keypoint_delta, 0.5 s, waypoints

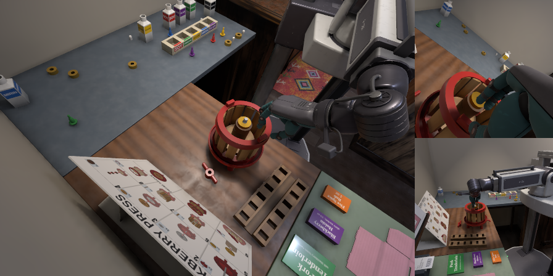R 204 416 297, -11 99 11, -70 -16 70, 28, tips 15 26 122, 23 69 123, 6 69 123, -9 31 79, -18 32 70. Base. Camera 641, 9 85 53, 99 -10 0

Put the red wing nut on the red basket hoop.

R500500500497499503503501497t500499500i500500500m500500500r500500499l500500501 B470559499
